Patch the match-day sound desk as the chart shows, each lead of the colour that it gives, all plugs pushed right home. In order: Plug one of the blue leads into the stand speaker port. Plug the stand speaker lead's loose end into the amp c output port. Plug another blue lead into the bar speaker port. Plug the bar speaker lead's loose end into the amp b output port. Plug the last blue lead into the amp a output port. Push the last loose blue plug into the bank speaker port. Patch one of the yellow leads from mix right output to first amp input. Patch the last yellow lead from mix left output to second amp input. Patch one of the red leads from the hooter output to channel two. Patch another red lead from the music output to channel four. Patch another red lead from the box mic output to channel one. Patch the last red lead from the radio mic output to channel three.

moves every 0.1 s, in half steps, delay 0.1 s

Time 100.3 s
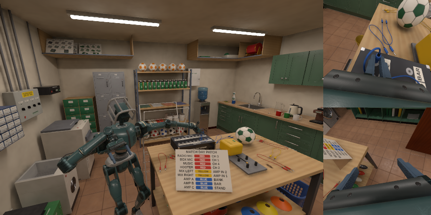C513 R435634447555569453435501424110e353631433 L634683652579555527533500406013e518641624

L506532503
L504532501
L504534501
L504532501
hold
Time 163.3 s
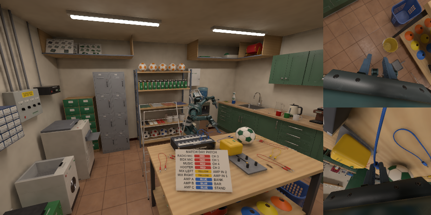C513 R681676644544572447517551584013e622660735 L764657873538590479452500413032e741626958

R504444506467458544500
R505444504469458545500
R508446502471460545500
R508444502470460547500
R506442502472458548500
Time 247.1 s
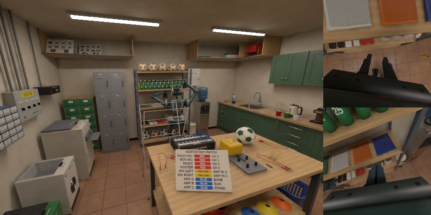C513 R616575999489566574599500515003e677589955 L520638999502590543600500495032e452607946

B501524508
B501525509
B501526509
B500528510
B500530510
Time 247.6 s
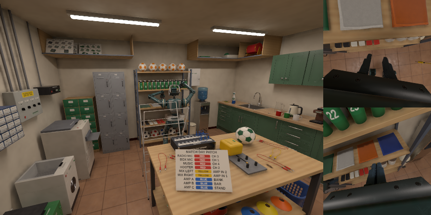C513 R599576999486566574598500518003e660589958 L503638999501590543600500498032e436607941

B501531511
B501532511
B501533511
B501533512
B501535512
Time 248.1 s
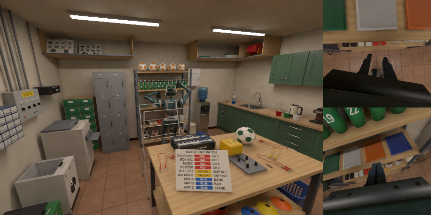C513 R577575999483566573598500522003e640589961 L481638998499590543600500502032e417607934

B501536513
B501537513
B501537513
B501538513
B501539513
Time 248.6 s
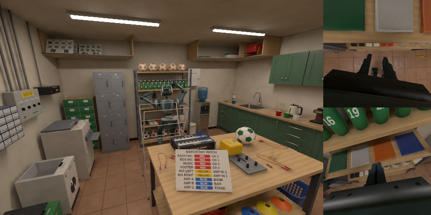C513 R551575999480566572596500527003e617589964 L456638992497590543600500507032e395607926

B501539514
B501540514
B501540514
B501540514
B501540514
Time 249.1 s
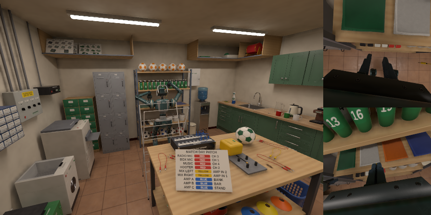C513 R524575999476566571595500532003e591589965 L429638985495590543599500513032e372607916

B501540514
B501540514
B501540514
B501539513
B501539513
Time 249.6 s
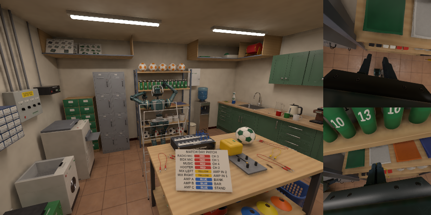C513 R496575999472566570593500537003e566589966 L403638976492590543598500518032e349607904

B501539514
B501539514
B501538513
B501537512
B501536512
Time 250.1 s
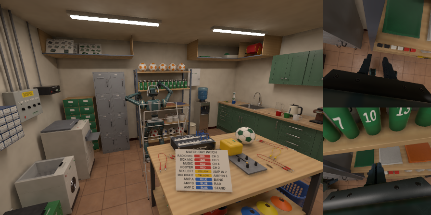C513 R469575997469566568591500542003e541589964 L377638967490590542597500523032e328607892

B501535513
B501534512
B501533512
B501532511
B501531511
